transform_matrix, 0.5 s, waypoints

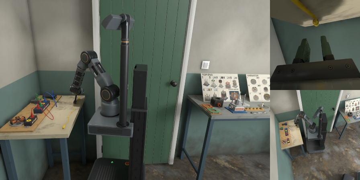R 424 -315 56, 16 -85 -50, 98 18 0, 30. Base. Camera -180 1186 631, 4 -95 -32, -100 -6 5
matrix: -0.086 0.983 0.159 0.424 0.491 0.181 -0.852 -0.315 -0.867 0.005 -0.499 0.056; gripper: 0.030
base: 0.000 0.000 0.000

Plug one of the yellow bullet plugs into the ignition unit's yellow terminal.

matrix: -0.086 0.984 0.159 0.432 0.492 0.180 -0.852 -0.313 -0.866 0.005 -0.499 0.039; gripper: 0.022
